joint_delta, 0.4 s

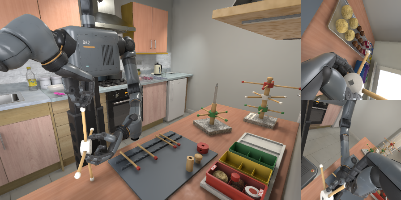R joints 8 84 -11 110 -60 78 105, 396 -250 318, -1 1 -100, -8 100 1, 0, tips 16 41 123, 24 52 125, 6 50 124, -13 41 61. L joints 15 3 -47 64 -77 39 -142, 404 -246 149, -35 -90 25, -54 41 73, 45, tips 17 -12 124, 26 -74 125, 6 -74 125, -14 -43 56. Torso joints 832. Base. Camera 872 -457 474, -62 72 -30, 76 65 0

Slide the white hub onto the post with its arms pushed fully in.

R499498496498497498497500t500502499i500496500m500500499r500500499 L501500500499500500501485t504457487i499521495m499522492r500500500 B500500500
